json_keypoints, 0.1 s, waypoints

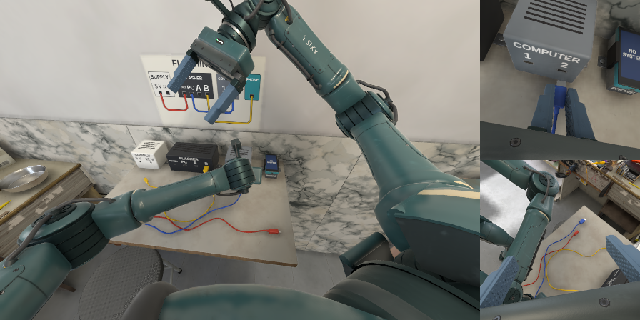R 426 -86 336, -8 73 -68, 90 34 26, 110. L 463 -218 48, 61 -36 -71, -51 -86 1, 15. Base. Head -25 39. Camera 107 -37 439, 70 -33 -63, -43 -90 0
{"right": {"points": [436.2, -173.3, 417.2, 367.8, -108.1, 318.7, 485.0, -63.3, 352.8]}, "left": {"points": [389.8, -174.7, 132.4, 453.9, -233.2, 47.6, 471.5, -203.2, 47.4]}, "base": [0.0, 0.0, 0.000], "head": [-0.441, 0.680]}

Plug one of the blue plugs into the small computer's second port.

{"left": {"points": [397.9, -176.7, 134.4, 464.9, -229.8, 49.5, 475.2, -212.7, 49.4]}, "base": [0.4, -0.2, -0.001], "head": [-0.432, 0.679]}
